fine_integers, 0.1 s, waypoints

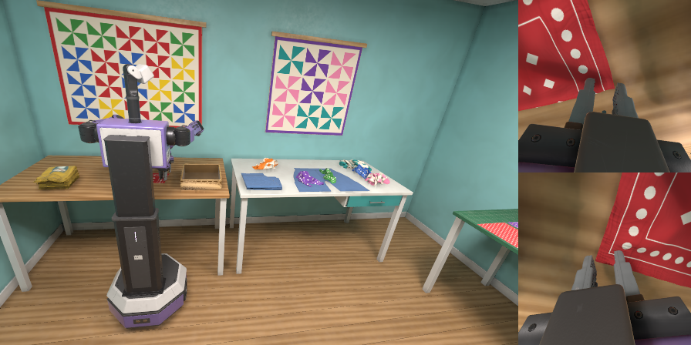R 502 -77 35, -1 2 -100, -43 90 2, 27. L 360 -69 36, 1 2 -100, -50 -86 -2, 27. Base. Camera -1434 -418 881, 90 -19 -39, -17 -98 9
50211,-7678,3492,6866,-30590,-300,2682,36000,-6904,3577,-30141,8150,0,2746,0,0,0

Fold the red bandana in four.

50272,-7599,3605,9376,-29920,-101,2682,35984,-6775,3744,-29444,10648,-2,2746,-21,0,2
